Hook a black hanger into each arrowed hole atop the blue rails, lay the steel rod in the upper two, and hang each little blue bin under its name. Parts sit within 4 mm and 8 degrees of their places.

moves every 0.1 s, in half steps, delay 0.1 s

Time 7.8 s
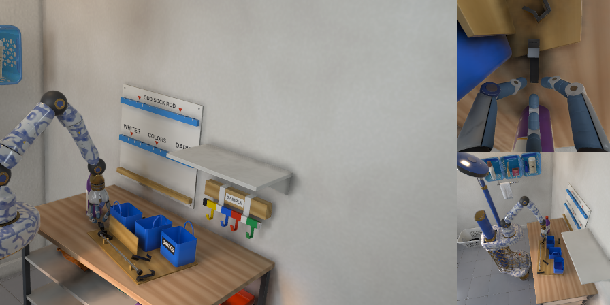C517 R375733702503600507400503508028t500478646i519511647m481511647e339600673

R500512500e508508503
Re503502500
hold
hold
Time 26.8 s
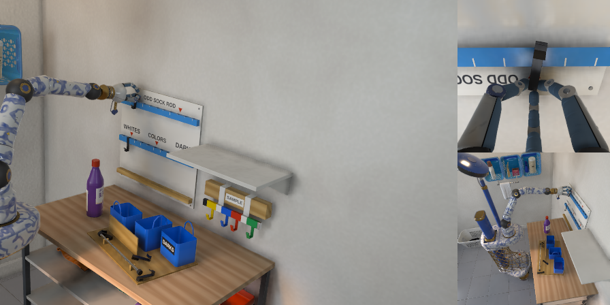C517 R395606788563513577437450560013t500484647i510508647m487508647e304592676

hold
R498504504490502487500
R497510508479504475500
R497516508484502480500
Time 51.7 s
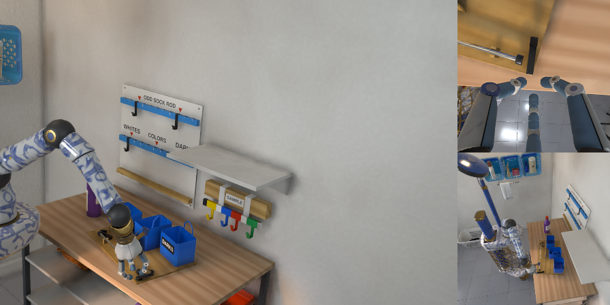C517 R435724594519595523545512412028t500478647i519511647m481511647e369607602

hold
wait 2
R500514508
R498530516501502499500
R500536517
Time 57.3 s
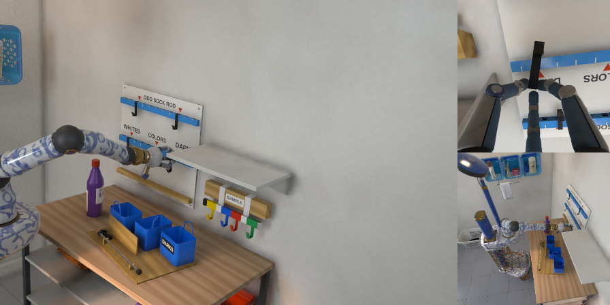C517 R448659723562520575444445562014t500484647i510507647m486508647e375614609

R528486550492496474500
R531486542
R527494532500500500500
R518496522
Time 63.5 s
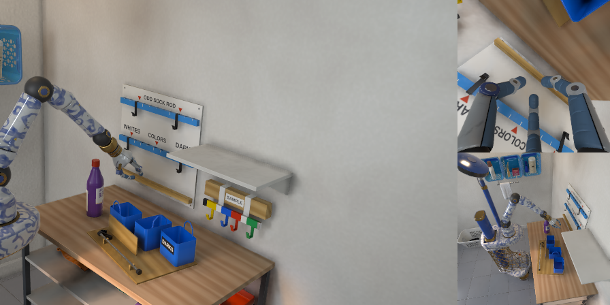C517 R411682720553575538423524559031t500476647i520511647m480512647e331583653

R513468430473526495500
R509474448482520495500
R507484469489512497500
R502496487494506500500
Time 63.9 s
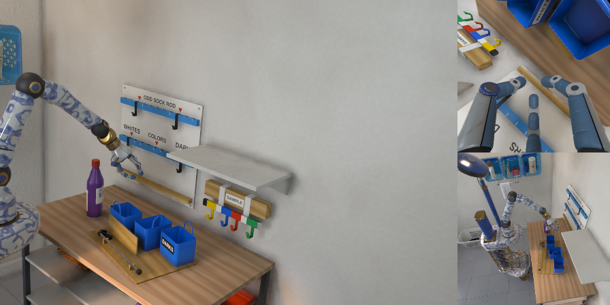C517 R415675704561578513436539566031t500476647i520511647m480512647e325580651

hold
hold
R500500500
Rt500499500i501501500m499501500
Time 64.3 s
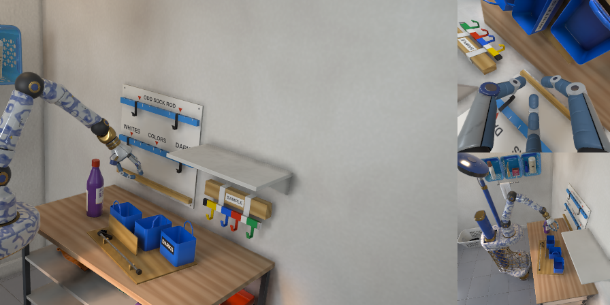C517 R415674702562578510438541567031t500476647i520511647m480512647e325580651

R490494490496500501500
R475488477491500503500
R457494461486498505500
R442510450480498508500
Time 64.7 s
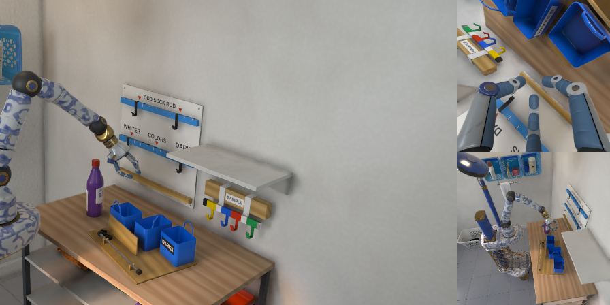C517 R411673699561579507437543565033t500476647i521512647m479512647e323579649

R435538449479498509500
R431564450479498509500
R433582453479500509500
R438590457480500511500
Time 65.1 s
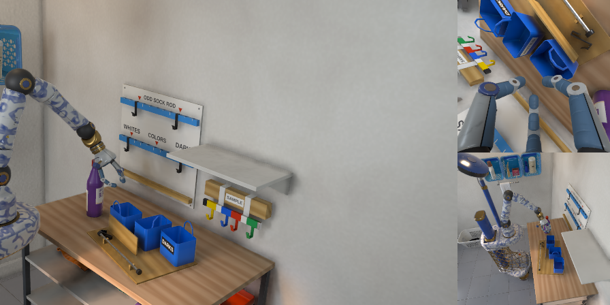C517 R397682688556583496433548557033t500476647i521512647m479512647e319577645

R443594463480498511500
R447598467480498511500
R455598476481498512500
R466598488483498511500e532544572
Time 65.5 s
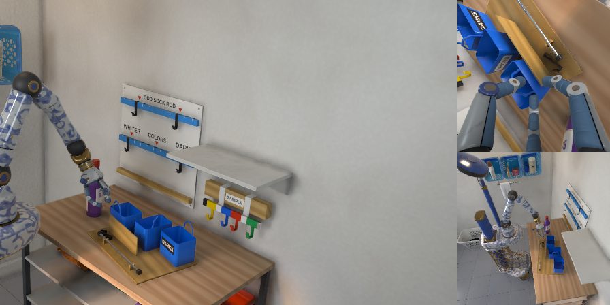C517 R384703680550585484429551549033t500476647i521512647m479512647e321581655

R482586498486500511500e533550567
R494572505488500508500e529548557
R500550508494498505500e523536542
R501532507496498504500
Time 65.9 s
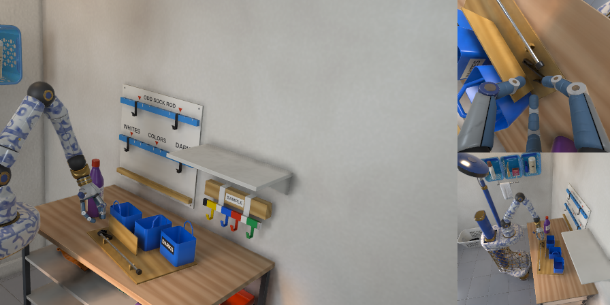C517 R381720679544586475426551543033t500476647i521512647m479512647e327591669

R500516503
hold
hold
hold
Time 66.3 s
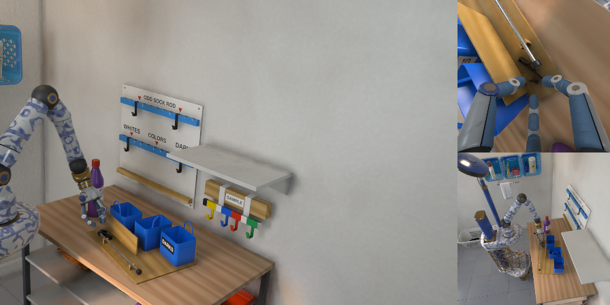C517 R381723680543586474425550542033t500476647i521512647m479512647e330594673

hold
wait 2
R507514499
R514528498
R516532496
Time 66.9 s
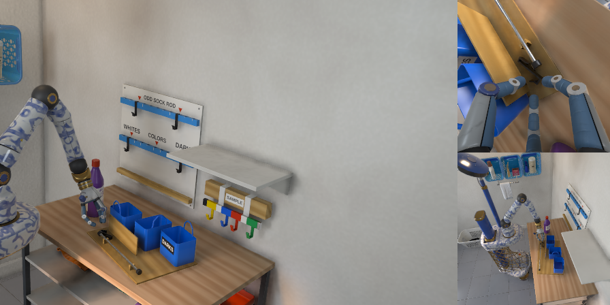C517 R381724680543586474425550542033t500476647i521512647m479512647e330595674

R514528495
R511524495
R509518495
R504510496
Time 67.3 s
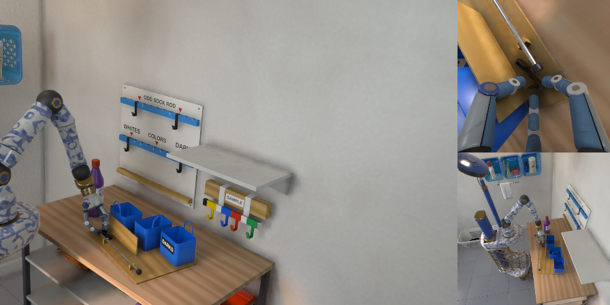C517 R385731678543586474425550542033t500476647i521512647m479512647e332600678

hold
hold
hold
Ri496498501m504497501
hold
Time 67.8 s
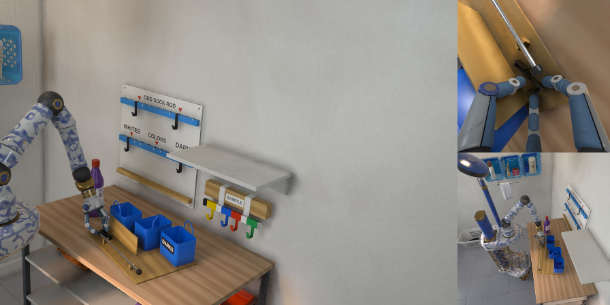C517 R385732678543586474425550542033t500476647i521512647m479512647e333601679

Ri496497501m505497500
Ri494497499m506497499
hold
Ri496498499
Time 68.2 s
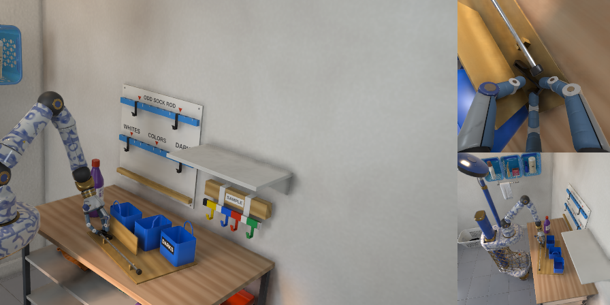C517 R385732678543586474425550542025t500476647i516509647m484509648e333601679

Ri495497498m505498498
Ri493497498m507497497
Ri491497497
Ri490498496m509498496
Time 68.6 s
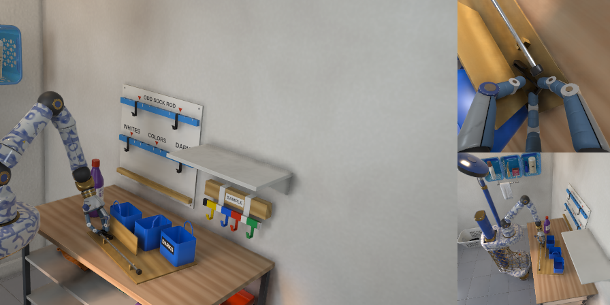C517 R385732678543586474425550542023t500476647i515507647m485507647e333601679

Ri490499496m510499496
Ri490501496m511501496
R500496500
R500478500
R497460500
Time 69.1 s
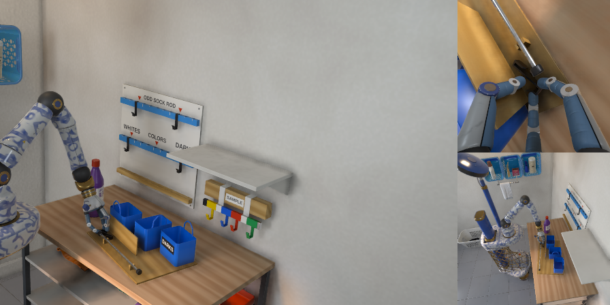C517 R385732678543586474425550542023t500476647i515508647m485508647e333601679

R484448507
R464448515
R431474526
R400504540
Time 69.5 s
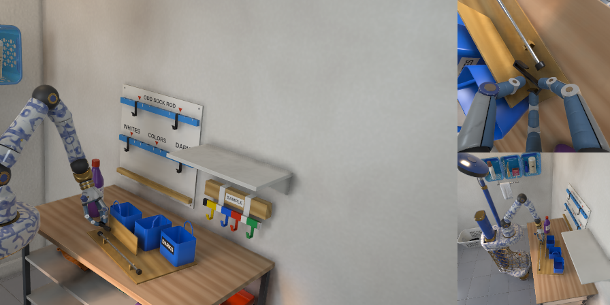C517 R381722680543586475425550542023t500476647i515508647m485508647e329593672

R384520549
R380522548
R383522545
R386520545
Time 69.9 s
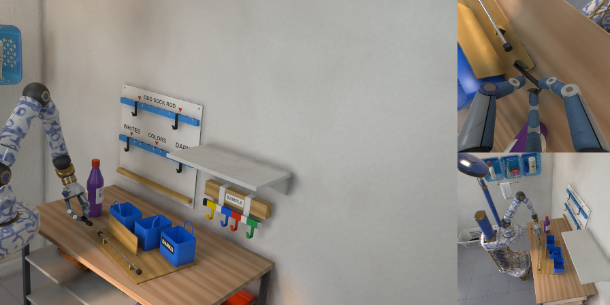C517 R358724689544586474425551542023t500476647i515508647m485508647e319594677

R398518538
R417516532
R444518522
R467522515
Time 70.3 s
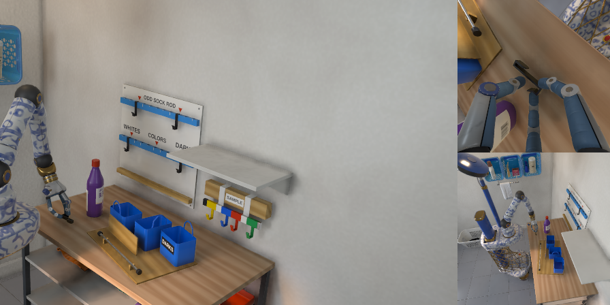C517 R337728698544586474425551542023t500476647i515508647m485508647e309598683

R486522505
R496520501
R500512500
hold
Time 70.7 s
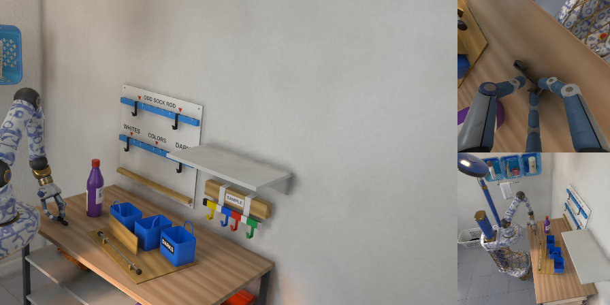C517 R332733699544586474425551542023t500476647i515508647m485508647e307602687

hold
Ri499499499m501499499
Ri499500500m501500500
Ri500501500m500501500
Rt500498500i500501500m500501500
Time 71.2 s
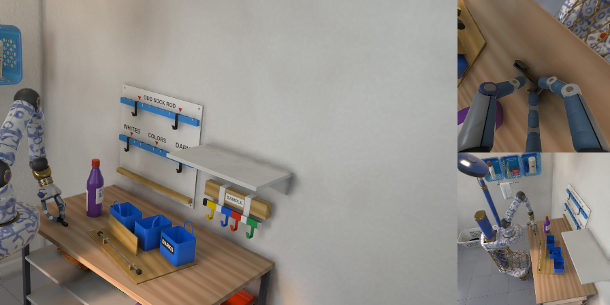C517 R332733700544586474425551542024t500476647i516508647m484508647e307603687

Rt500497500i501501500m499501500
Ri502501500m499501500
Rt500499500m499501499
Rt500502500
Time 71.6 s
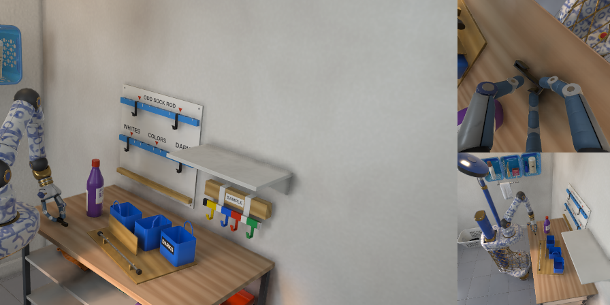C517 R332733700544586474425551542028t500473647i517510648m483510648e307602687

Rt500504500i503502499m496502499
Rm497502500
R499496501
R491480505i501501500
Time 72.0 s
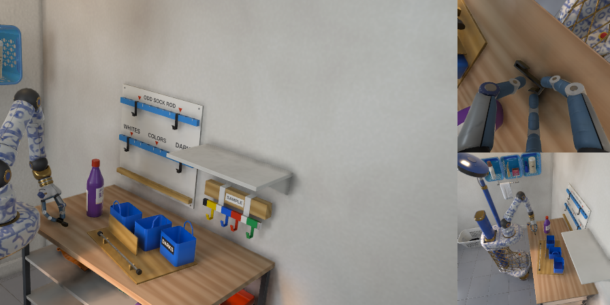C517 R332733700544586474425551542030t500476647i520511647m480511647e307602687

R484464509503504500500
R487460507514522506500
R494462503525542512500
R504470496531556515500
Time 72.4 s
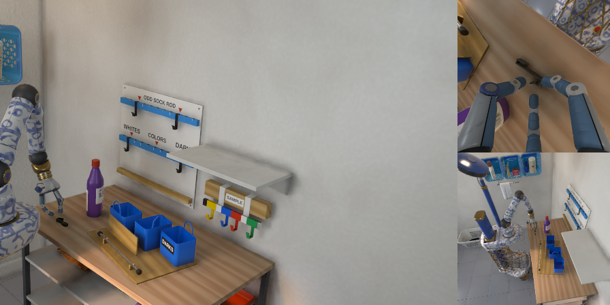C517 R330726701539589476429545554030t500477647i520512647m480512647e308598683

R513480490532562516500
R517488489531566521500
R519490488526568522500
R523494487521570525500
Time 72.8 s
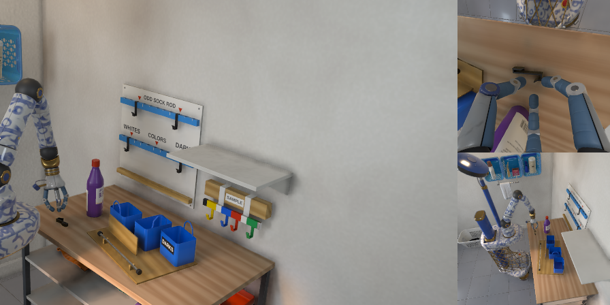C517 R331723700517597484459521589030t500477647i520512647m480512647e315590673

R524496485518570527500
R526500484515568527500
R523500484513568529500
R523500484509570530500
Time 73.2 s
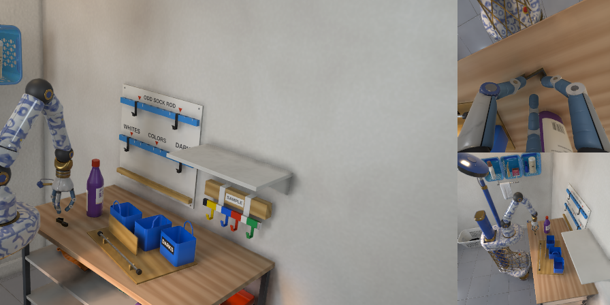C517 R335722697493600495507506600030t500477647i520512647m480512647e328587664

R525502482506570533500
R525504482502568534500
R525504482498566535500
R523504484493564539500
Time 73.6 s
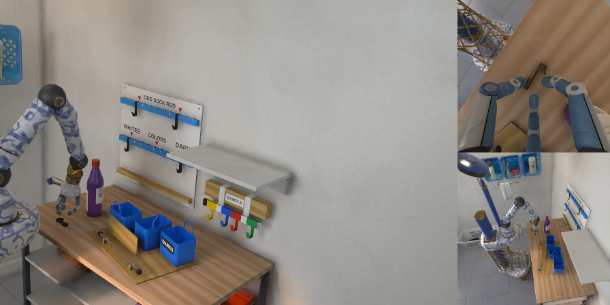C517 R340722694470595508555510583030t500477647i520512647m480512647e343590654

R524506485492564541500
R523508484487562542500
R523508484486560543500
R523508484485560545500
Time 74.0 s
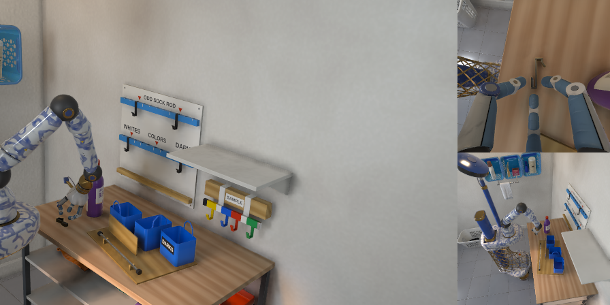C517 R344723691449584520580537548030t500477647i520512647m480512647e357596647

R522510482482558545500
R517514486477554549500
R514518489474550552500
R513518490473544550500
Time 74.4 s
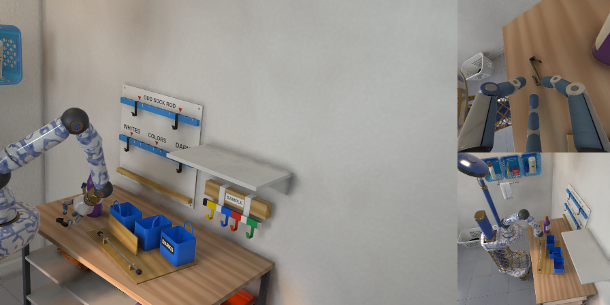C517 R348725689434567534572569506030t500477647i520512647m480512647e368606642

R510518490475538546500
R507514493479528536500
R506510497487518524500
R501504499494508511500
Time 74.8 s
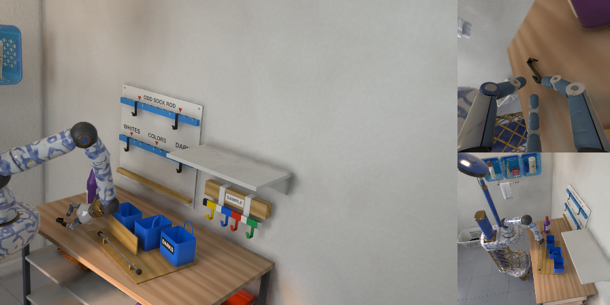C517 R350728687425551542546586478030t500477647i520512647m480512647e376618642

hold
R499500499500500500500
hold
R500500500
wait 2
R487508507
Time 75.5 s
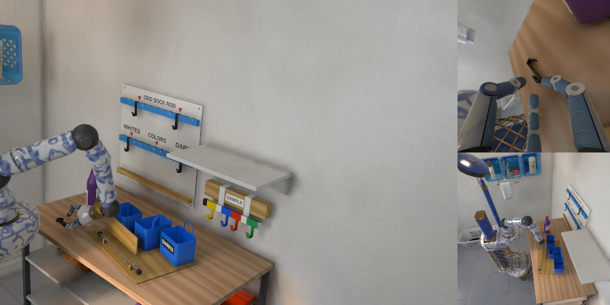C517 R350728687424549543543587475030t500477647i520512647m480512647e377620642

R477516513500498500500
R474518516
R476516515499498499500
R477514511
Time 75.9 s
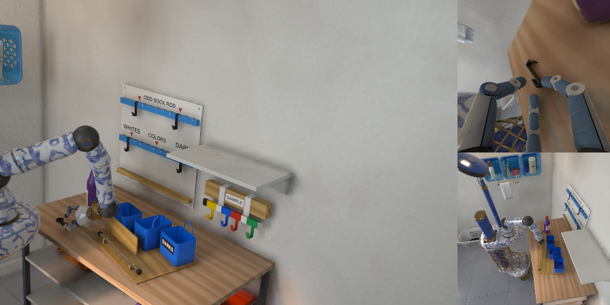C517 R346731689424549542543587476030t500477647i520512647m480512647e377622644

R483510508
R491506505
hold
hold
